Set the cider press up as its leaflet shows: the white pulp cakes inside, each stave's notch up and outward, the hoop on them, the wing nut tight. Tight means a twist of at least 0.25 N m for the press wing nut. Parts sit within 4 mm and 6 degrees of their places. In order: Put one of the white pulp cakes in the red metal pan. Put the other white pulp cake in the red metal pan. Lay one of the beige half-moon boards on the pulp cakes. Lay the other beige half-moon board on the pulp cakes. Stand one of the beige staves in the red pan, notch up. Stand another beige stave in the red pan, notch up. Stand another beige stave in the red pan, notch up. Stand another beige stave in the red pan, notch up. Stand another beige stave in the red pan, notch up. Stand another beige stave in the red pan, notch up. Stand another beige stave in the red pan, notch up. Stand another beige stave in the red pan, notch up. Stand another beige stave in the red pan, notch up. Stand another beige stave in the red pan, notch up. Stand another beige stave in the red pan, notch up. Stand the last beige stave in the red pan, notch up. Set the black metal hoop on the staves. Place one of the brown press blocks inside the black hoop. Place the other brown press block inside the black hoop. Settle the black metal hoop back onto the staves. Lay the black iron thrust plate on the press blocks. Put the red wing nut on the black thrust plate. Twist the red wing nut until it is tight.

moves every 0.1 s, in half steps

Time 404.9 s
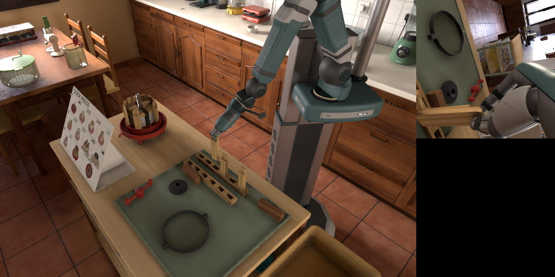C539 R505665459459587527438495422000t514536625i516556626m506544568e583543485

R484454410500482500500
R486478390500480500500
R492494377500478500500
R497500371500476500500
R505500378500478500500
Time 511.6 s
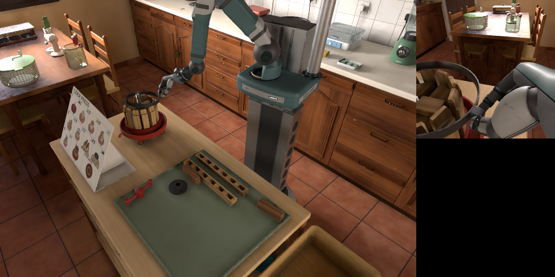C539 R440679560448575460440501580002t517535624i516560625m507545562e508555555

R500498496
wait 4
R500500494500498500500
hold
R500500494
hold
hold
hold
R498498494
R498498490498498502500t498526489
R498498488
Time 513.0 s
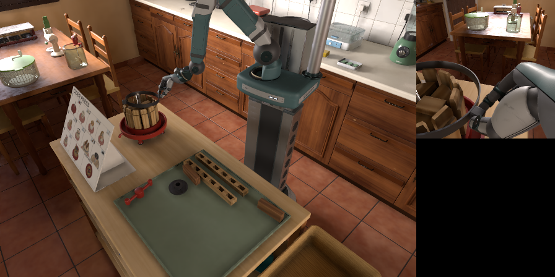C539 R440678560448575459440502580002t517535624i516560625m507545562e508555555

R496500486498498504500
R493500484496498504500
R500500500500500500500
hold
hold
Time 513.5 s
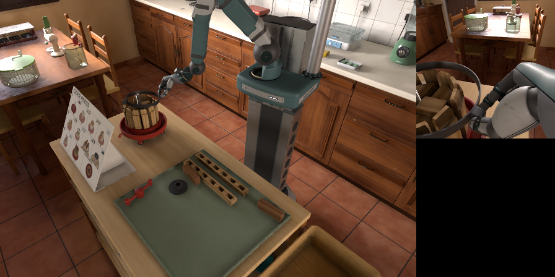C539 R440678559447574459441501580003t516535624i516560625m507545562e507556555

hold
hold
hold
R498500496
R498502496
R500506496
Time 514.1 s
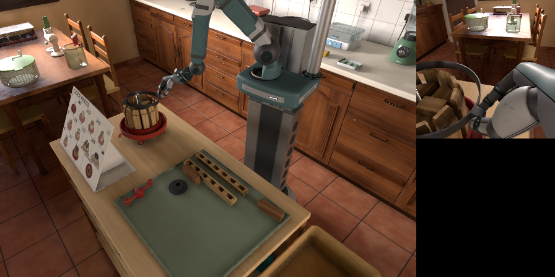C539 R440679559447574459441501580003t516535624i516560625m507545562e507556555

R500508496500500502500
R500510496
R500510496
R498510494
R498508494500498502500
